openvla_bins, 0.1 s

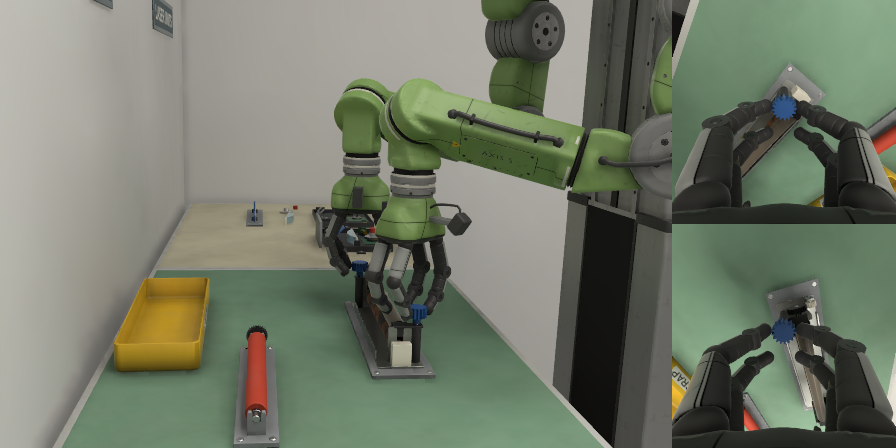R 37 67 1182, -2 98 20, 99 5 -14, 26, tips 19 -21 147, 18 22 147, -18 21 147, -18 -21 147. L 96 108 979, -3 98 19, -74 11 -67, 25, tips 18 21 146, 18 -21 146, -18 -21 146, -18 21 147. Base. Camera 377, 2 -98 -19

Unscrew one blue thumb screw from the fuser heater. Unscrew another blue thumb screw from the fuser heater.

125 128 129 127 174 139 54 128 128 128 128 128 128 128 128 128 128 128 128 131 128 129 127 172 137 51 128 128 128 128 128 128 128 128 128 128 128 128 128 128 128
